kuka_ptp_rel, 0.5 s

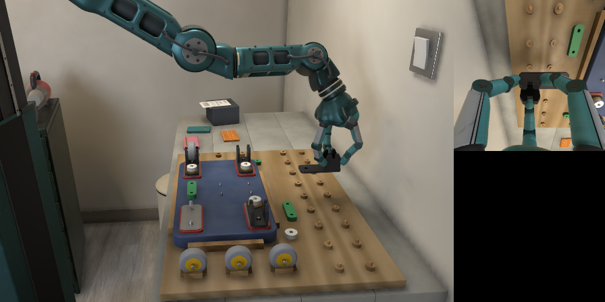R joints -13 49 41 -25 -58 -138, 675 96 929, 0 0 -100, -93 37 0, 38, tips 0 -26 152, 25 14 152, -23 13 152. Torso joints 757. Base. Camera 497 -789 1323, -8 91 -40, 100 8 -1

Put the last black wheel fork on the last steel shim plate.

PTP_REL {A1 -0.01, A2 0.17, A3 -0.41, A4 -0.07, A5 0.21, A6 0.13}
GRIP(23.2)
SET_index({index_x -0.4, index_y -2.0, index_z -0.8})
SET_torso({t1 41.3})
